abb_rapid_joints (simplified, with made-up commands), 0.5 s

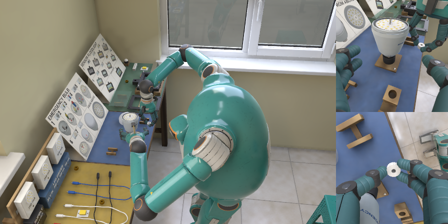R joints 56 76 -63 121 -104 76 77, 363 -292 61, 1 0 -100, -94 33 -1, 13, tips 0 -15 144, 12 16 146, -12 14 146. L joints 48 29 -60 109 -144 29 -78, 408 -146 127, 32 -88 -36, -94 -34 -2, 97, tips 0 58 146, 12 -57 147, -12 -57 147. Torso joints 484. Base. Camera 25 1084 1244, 13 -77 -62, -99 -15 -2
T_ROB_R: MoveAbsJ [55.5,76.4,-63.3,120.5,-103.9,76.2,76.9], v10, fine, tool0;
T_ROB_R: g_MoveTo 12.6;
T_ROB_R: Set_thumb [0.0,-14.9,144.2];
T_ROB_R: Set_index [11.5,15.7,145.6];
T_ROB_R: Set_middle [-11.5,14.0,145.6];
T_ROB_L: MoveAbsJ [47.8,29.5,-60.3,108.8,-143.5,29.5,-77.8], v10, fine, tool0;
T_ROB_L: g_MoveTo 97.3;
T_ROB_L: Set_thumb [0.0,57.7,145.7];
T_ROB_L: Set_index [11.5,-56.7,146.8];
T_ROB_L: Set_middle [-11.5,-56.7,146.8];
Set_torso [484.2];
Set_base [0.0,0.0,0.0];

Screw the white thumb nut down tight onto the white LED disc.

T_ROB_R: MoveAbsJ [61.1,81.4,-64.0,124.3,-97.8,77.4,28.7], v100, fine, tool0;
T_ROB_R: g_MoveTo 0.0;
T_ROB_R: Set_thumb [0.0,-7.7,141.7];
T_ROB_R: Set_index [11.5,10.3,144.0];
T_ROB_R: Set_middle [-11.5,8.9,144.3];
T_ROB_L: MoveAbsJ [47.8,29.5,-60.3,108.8,-143.5,29.6,-77.7], v10, fine, tool0;
T_ROB_L: g_MoveTo 97.5;
T_ROB_L: Set_thumb [0.0,57.9,145.7];
T_ROB_L: Set_index [11.5,-57.0,147.0];
T_ROB_L: Set_middle [-11.5,-57.0,147.0];
